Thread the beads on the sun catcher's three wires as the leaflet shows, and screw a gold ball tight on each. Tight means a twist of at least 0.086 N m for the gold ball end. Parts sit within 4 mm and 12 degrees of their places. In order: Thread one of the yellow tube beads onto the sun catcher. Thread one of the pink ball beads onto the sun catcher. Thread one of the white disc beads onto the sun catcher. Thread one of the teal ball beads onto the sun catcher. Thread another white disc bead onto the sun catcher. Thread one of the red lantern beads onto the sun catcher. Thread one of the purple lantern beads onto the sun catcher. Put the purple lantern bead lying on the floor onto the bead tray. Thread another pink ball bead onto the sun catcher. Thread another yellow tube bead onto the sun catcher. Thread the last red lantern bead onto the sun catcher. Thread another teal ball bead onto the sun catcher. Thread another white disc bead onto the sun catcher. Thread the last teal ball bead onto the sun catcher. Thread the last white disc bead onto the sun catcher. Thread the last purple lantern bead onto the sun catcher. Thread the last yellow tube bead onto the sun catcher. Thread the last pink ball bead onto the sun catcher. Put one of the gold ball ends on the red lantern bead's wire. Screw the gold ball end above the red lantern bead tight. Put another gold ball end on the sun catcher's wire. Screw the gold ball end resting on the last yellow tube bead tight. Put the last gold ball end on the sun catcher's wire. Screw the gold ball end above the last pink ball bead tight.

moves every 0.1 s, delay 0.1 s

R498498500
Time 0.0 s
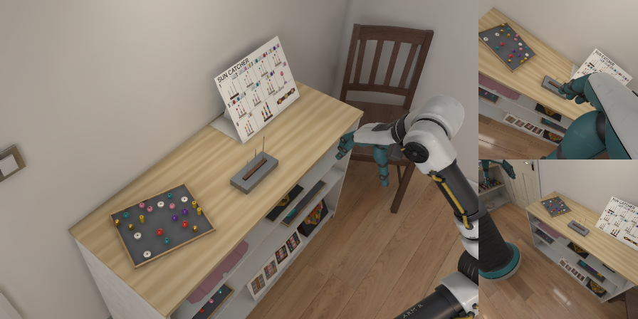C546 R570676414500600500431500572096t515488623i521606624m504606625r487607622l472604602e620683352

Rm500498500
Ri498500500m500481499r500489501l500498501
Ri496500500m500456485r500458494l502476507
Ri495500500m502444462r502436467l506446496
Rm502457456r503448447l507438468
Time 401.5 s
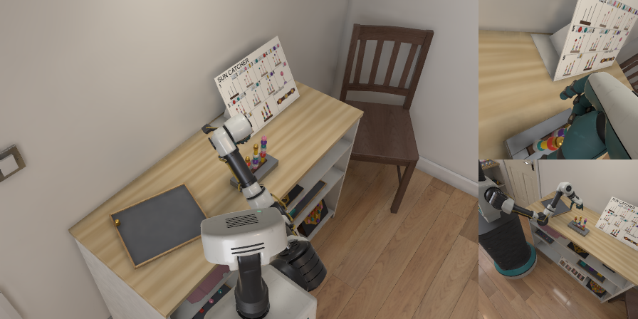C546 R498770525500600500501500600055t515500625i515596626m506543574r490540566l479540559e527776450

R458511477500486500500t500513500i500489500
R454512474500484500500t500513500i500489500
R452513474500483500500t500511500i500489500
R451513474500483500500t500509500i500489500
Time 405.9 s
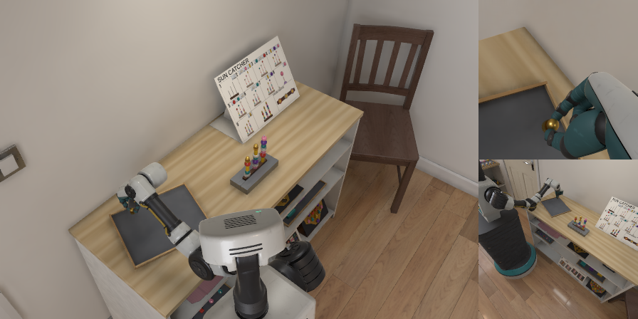C546 R412799484500600501407499537004t515533624i516559626m506544568r491540560l479540554e482778419

R549481525
R548481525500501500500
R548482525m500501498r499501499l500501498
R548482525500501499500
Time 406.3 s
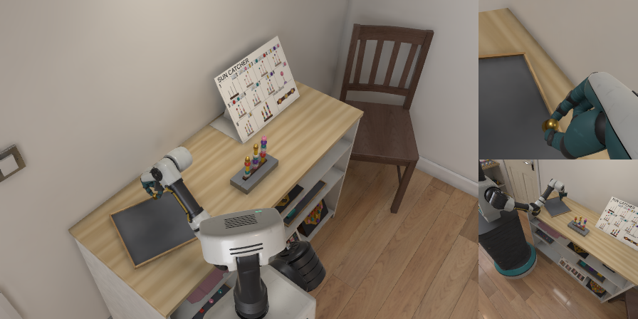C546 R431792494499600500408499538004t515533624i516559626m507544565r491541557l479541552e493782429

R549481526500501499500
R549482526r500502499
R549482526500501500500
R549482525
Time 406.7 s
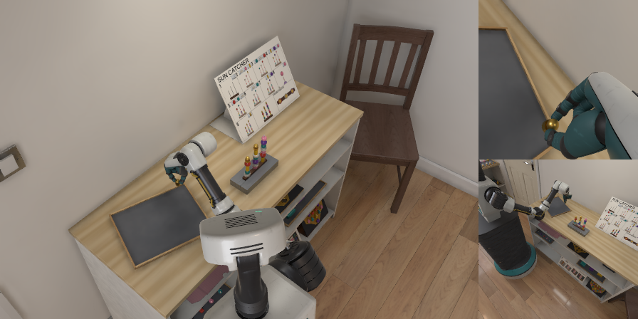C546 R451786504500600500408500539004t515533624i516559626m507545563r490542556l478542551e508781441

R549483525500501500500
R548483525
R548483525499501500500
R549482526499502500500
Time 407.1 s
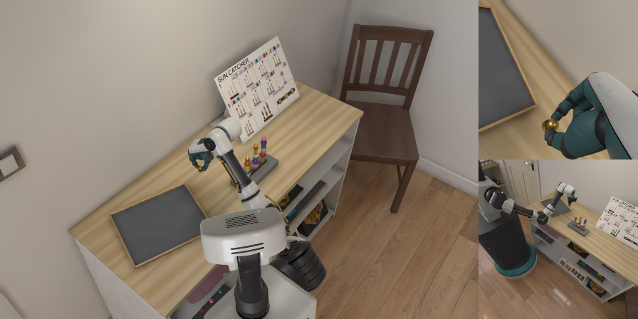C546 R471780515500600500408500540004t515533624i516559626m507545563r490543556l478542551e526776450

R548483525
R548483525
R548483525501501500500
R549482525
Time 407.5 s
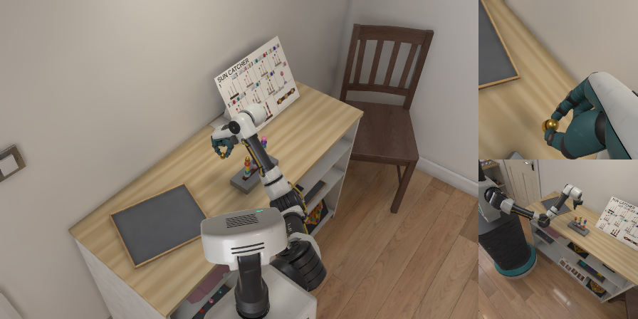C546 R488774524500600499409500542004t515533624i516559626m507545563r490543556l478542551e542767456

R548483525
R548483525500501500500
R545485523
R540487520
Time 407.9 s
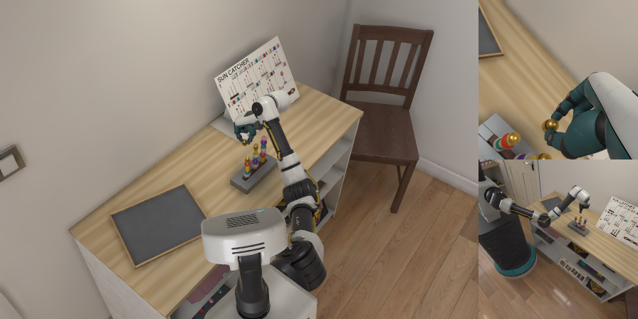C546 R510767536500600499410500543004t515533624i516559626m507545563r490543556l478542551e550756460

R532489515501501500500
R524492511t502510497
R516494506
hold
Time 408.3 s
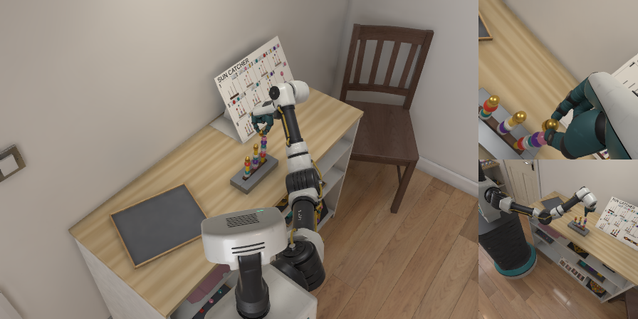C546 R524763543499600500410499544004t515533624i516559626m507545563r490543556l478542551e551748463

hold
R500498498
hold
hold
hold
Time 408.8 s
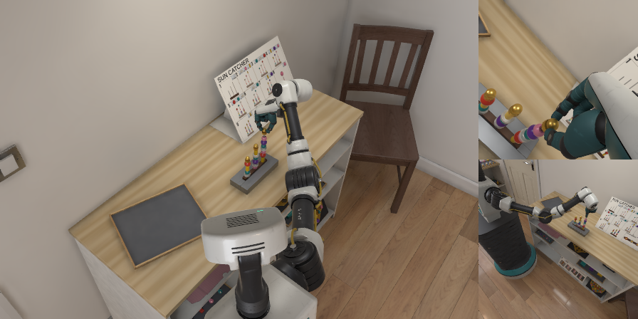C546 R526763544500600500410500544004t516533624i516559626m507545563r490543556l478542551e550746463

R500500498
R500501498
R500502498
R500502498
R500502498
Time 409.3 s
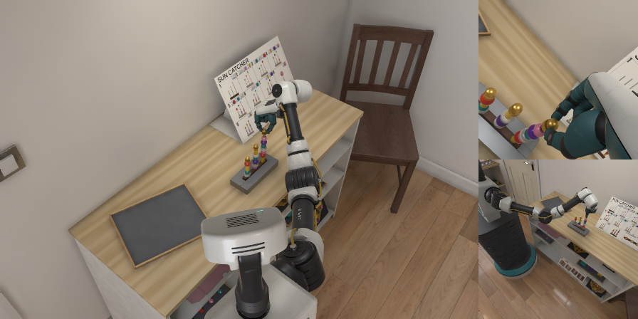C546 R526764544500600500410500544004t516533624i516559626m507545563r490543556l478542551e550747463

R500502498
hold
hold
hold
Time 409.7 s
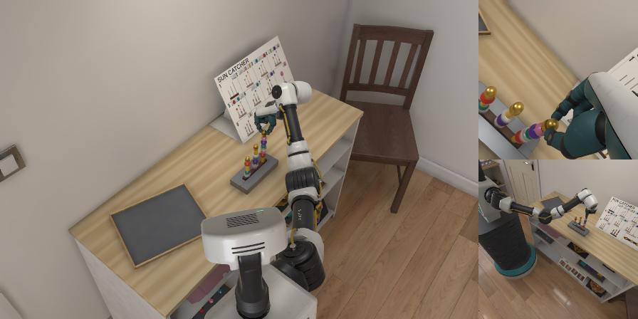C546 R526765544500600500410500544004t516533624i516559626m507545563r490543556l478542551e550747463

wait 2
R500498497
R501498496
hold
R500498497500500500500
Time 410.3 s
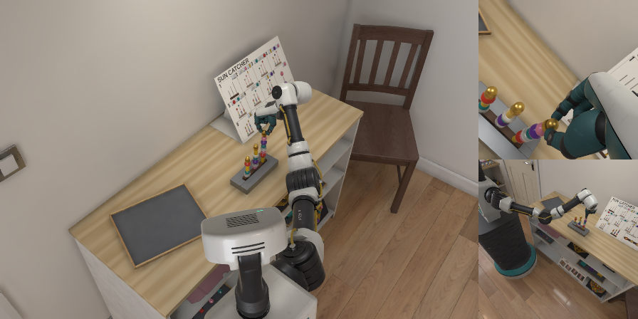C546 R526766544500600500410500544004t516533624i516559626m507545563r490543556l478542551e551748463

hold
hold
hold
R501498498t501507498i501493498
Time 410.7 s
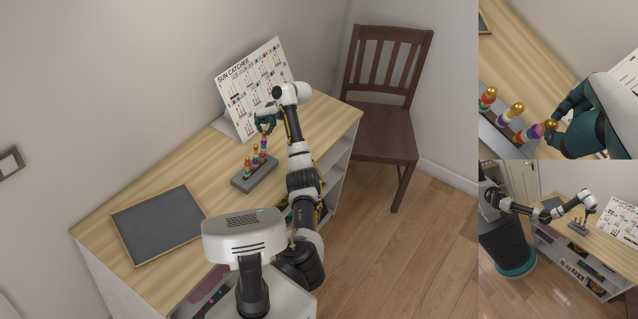C546 R526766544500600500410500544004t516533624i516559626m507545563r490543556l478542551e551748463

R501499498t500502499i500498499
R501500497t500499500i500501500
Rt500497500i500503500
Rt500495500i499505500
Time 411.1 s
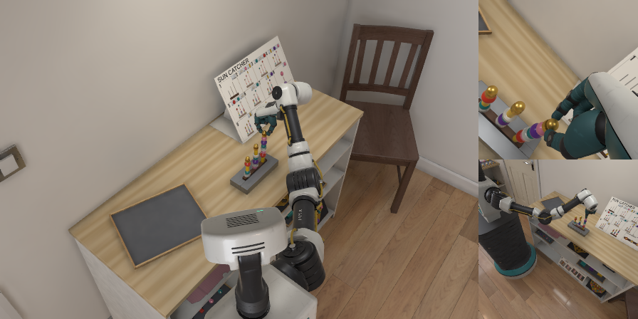C546 R526766544500600500410500544006t516532624i515561626m507545563r490543556l478542551e551748462

hold
Rt500498500i499504500m500500501
Rm500500502r500498504l500498504
Ri500501500m500499507r500499504l500499503
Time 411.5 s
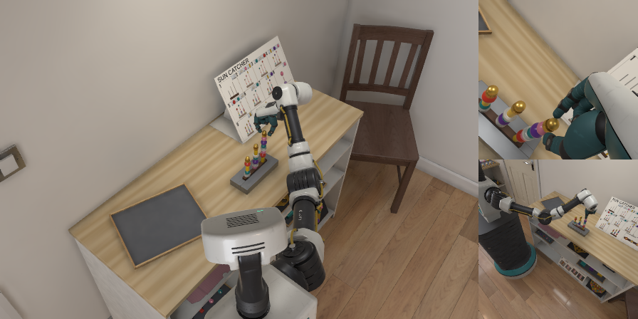C546 R526766544500600500410500544013t515528624i515566626m507545564r490543556l478542551e551748462

Rt500506500i501493500m500499510r500498510l501498508
Rt500505500i501493500
Ri501493500
Rt500504500i501493500
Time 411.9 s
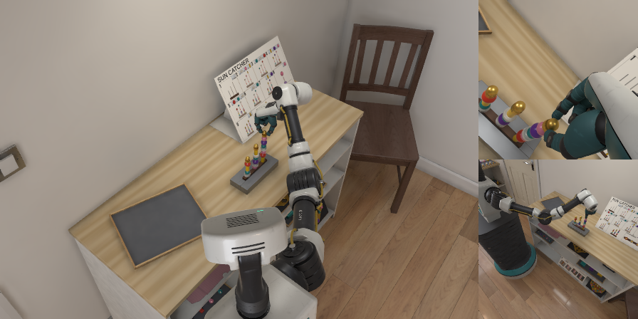C546 R526766544500600500410500544006t516532624i516561626m507543573r490540566l479539559e551748462

Rt500503499i501495498
Rt500507498i501491497m500500497r500500497l500500498
R500499498t500508497
Rt500510497i501491497m500500497r500500497l500500497
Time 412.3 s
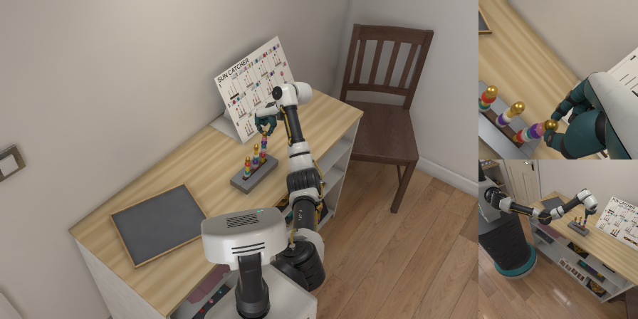C546 R526766544500600500410500544005t515532625i516559626m507544573r490540566l479539559e551748462

Rm500500497r500500497
Rm500500497r500500497l501501498
Rt501509498m500500497r500500497l501501498
Rm500500497r500500497l501501498
Rm500500497l500500498
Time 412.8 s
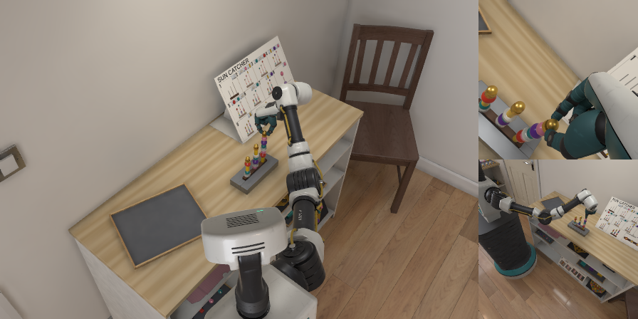C546 R526766544500600500410500544004t515532624i516559626m507544568r490540561l479540555e551748462

Rm500500497r500501497l500500498
hold
Rm500501498l500501498
hold
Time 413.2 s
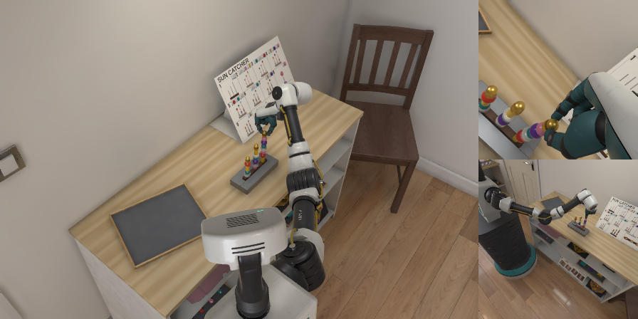C546 R526766544500600500410500544004t515532624i516559626m507544565r490541558l479540552e551748462

Rm500501498r499501499
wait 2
Rt501504499i501496499m500500502r500499501l500500501
Rt500496500i500504500m500500503r501499502l500499502
Rt498495500i501505500m500500504r501499503
Rt494497500i505503500r500500503l501499502
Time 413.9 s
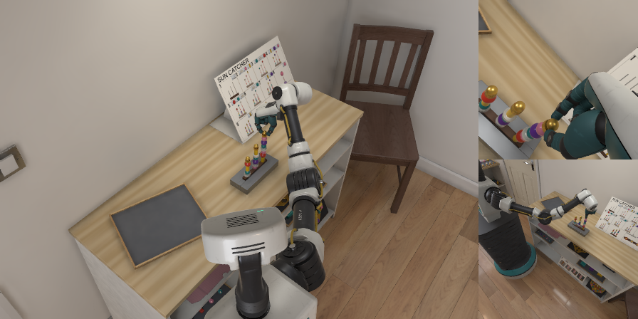C546 R526766544500600500410500544007t516531624i516561626m507545565r490541558l478541553e551748462

Rt490501500i510499500m500500502l501500502
Rt488505500i511495500m500500502r500500502
Rt492507500i507493500
Rt499508500i501493499r500500502l500500501
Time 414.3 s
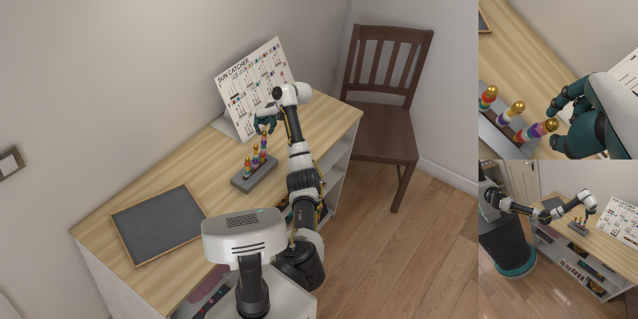C546 R526766544500600500410500544007t504531625i527560626m507545568r490541561l479540555e551748462

Rt505510499i496491498m500500501
Rt509510499i495490497
Rt508505499i496493498m500500501l500500501
Rt508505499
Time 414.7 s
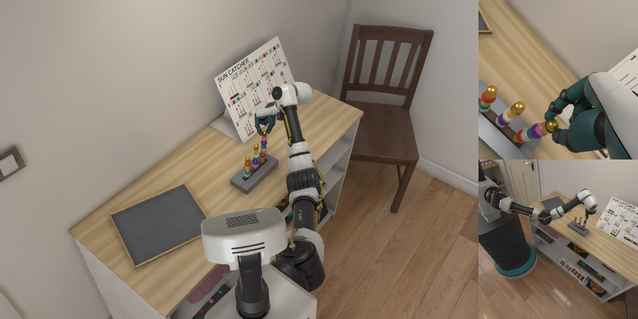C546 R526766544500600500410500544000t505538624i525554626m507545569r490541563l479540556e551748462

Rt508505499i496494498
Rt509505498i496494497m500500501
Rt509506498i495493497r500499501
Rt510507497i496493496
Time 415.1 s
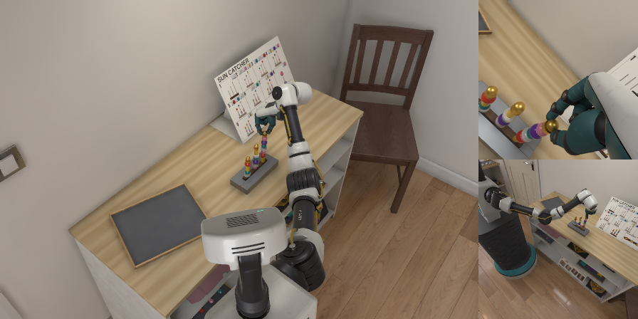C546 R526766544500600500410500544001t508535625i522556626m507545570r490541563l479540556e551748462

Rt510509497i496492497
Ri497492497
hold
Rt503499500i499502500
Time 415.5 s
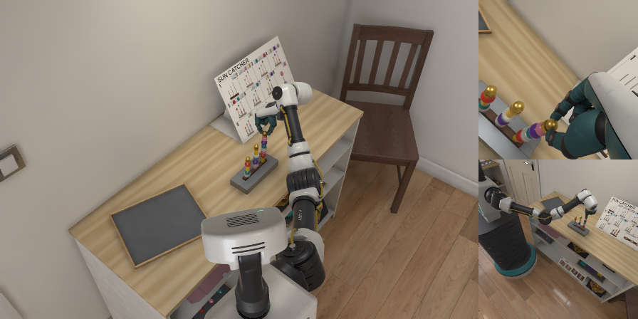C546 R526766544500600500410500544004t514533625i516558626m507545571r490540564l479540556e551748462

Rt502496500i499505500
Rt501495500i499505500
Rt497497500i502503500
Rt491500500i508500500
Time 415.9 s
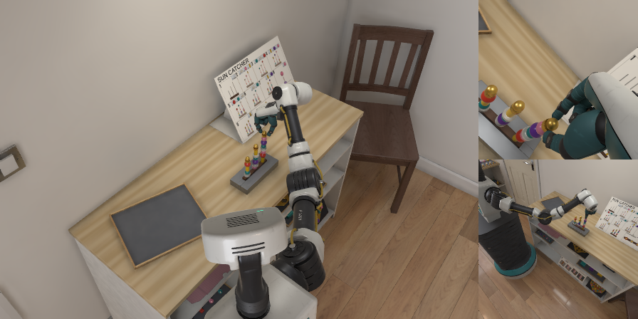C546 R526766544500600500410500544010t516529625i515562626m507545571r490540564l479540556e551748462

Rt488504500i512496500
Rt489506500i511495500
Rt495508500i504493500
Rt502509499i498491498
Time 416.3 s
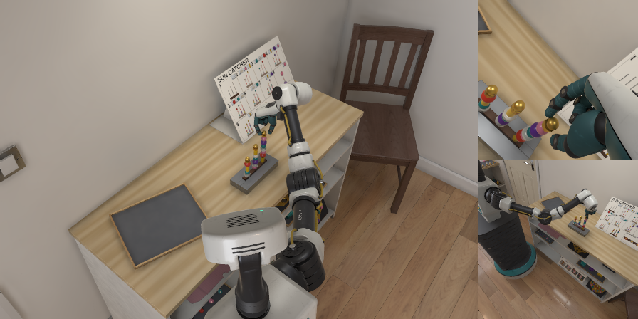C546 R526766544500600500410500544005t503532625i528559626m507545571r490540564l479540556e551748462

Rt508511498i495489497
Rt509506499i495492498
hold
Rt508505499
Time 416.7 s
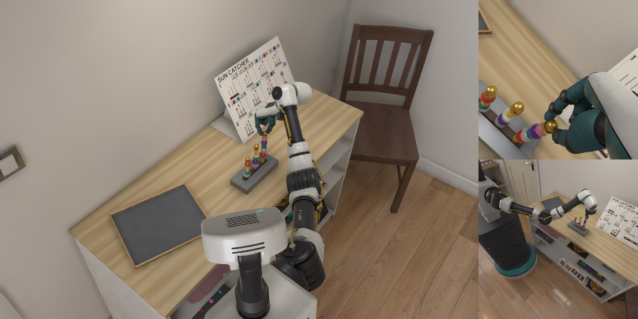C546 R526766544500600500410500544000t506537624i525554626m507545571r490540564l479540556e551748462

Rt508506499i496494497
Rt509507498i496494497
Rt510507498i495494497
Rt510508497i496493497
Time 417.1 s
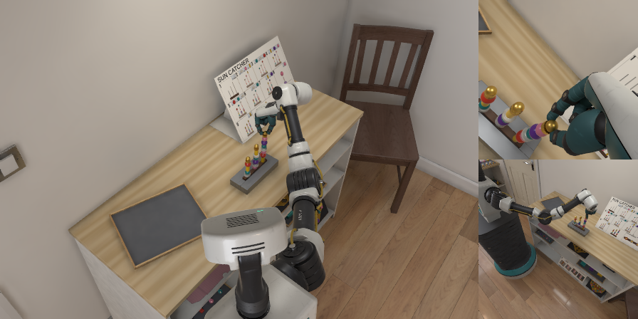C546 R526766544500600500410500544001t508535625i521556626m507545571r490540564l479540556e551748462

Rt509509497i496492497
Rt508510497
Rt504500500i498502500
Rt503497500i499504500
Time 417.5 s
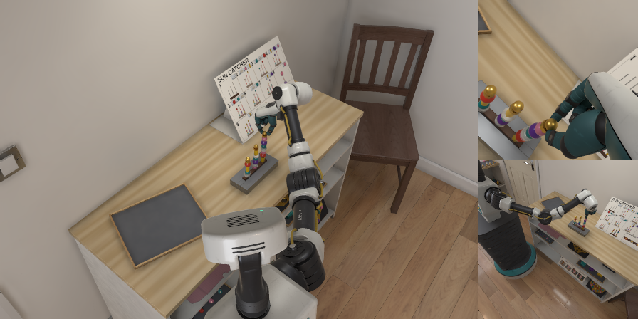C546 R526766544500600500410500544004t514533625i516557626m507545571r490540564l479540556e551748462

Rt502495500i499506500
Rt500496500i501504500
Rt494499500i506502500
Rt489503500i511498500
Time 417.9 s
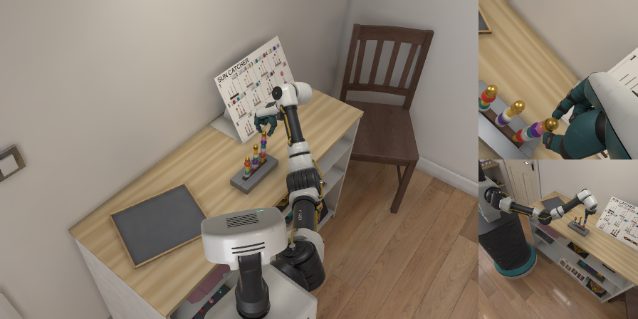C546 R526766544500600500410500544011t516528625i516563626m507545571r490540564l479540556e551748462

Rt487506500i511495500
Rt492507499i507493499
Rt500508499i501492499
Rt506510499i496490498
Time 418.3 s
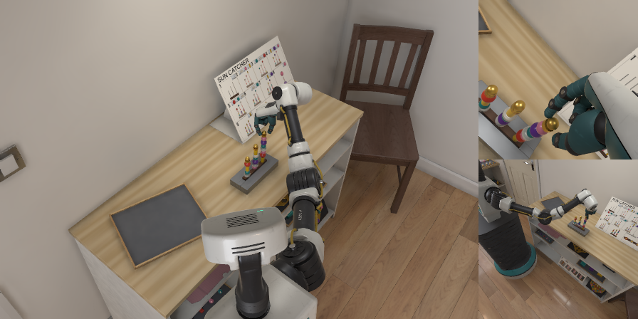C546 R526766544500600500410500544002t503534625i528557626m507545571r490540564l479540556e551748462

Rt508510499i494490498
Rt508505500i495493498
hold
Rt509505499i497494497
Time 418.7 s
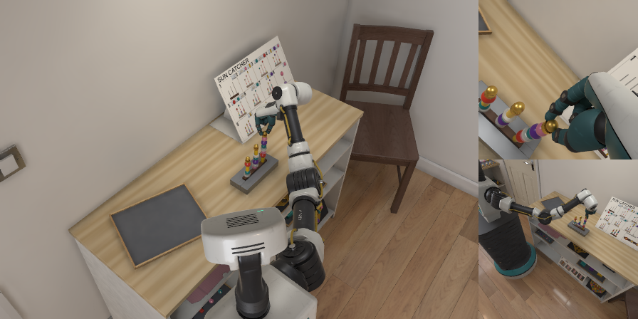C546 R526766544500600500410500544000t506537625i524555626m507545571r490540564l479540556e551748462

Rt509506498i496494497
Rt510506497i496493496
Ri495493497
Rt509508497i496492497
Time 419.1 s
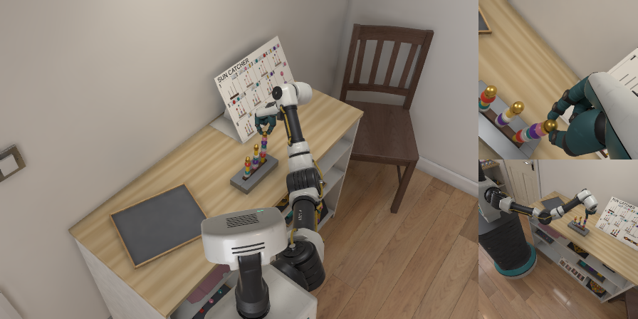C546 R526766544500600500410500544002t510534625i521557626m507545571r490540564l479540556e551748462

Rt508510497
Rt507510497
R500498497t503498500i499503500
Rt502495500i499506500
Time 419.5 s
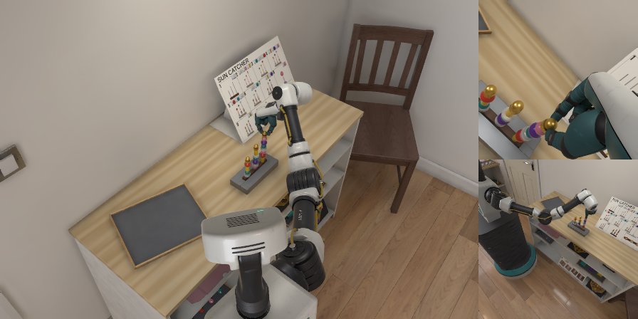C546 R526766544500600500410500544004t515533624i516558626m507545571r490540564l479540556e551748462

hold
Rt496497500i503503500
Rt490501500i509499500
Rt487505500i512495500
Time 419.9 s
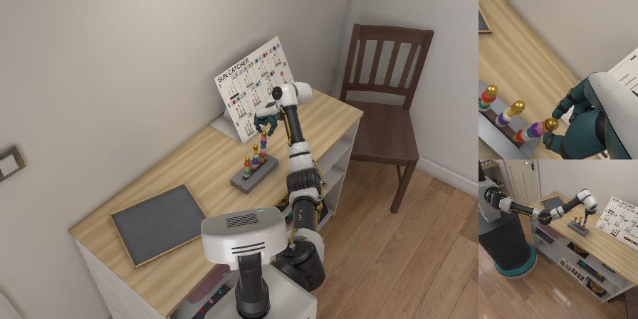C546 R526766544500600500410500544011t514528625i517563626m507545571r490540564l479540556e551748462

Rt490507500i509494500
Rt497508499i503493499
Rt504509499i497491498
Rt508510499i495489498
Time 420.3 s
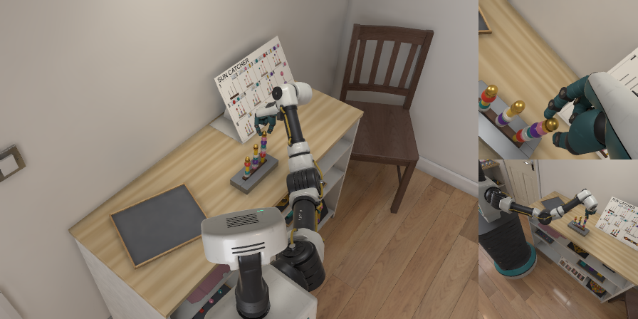C546 R526766544500600500410500544000t503536624i527556625m507545571r490540564l479540556e551748462

Rt509506500i496493498
hold
Rt508505499i496494497
Rt508505498i496494497
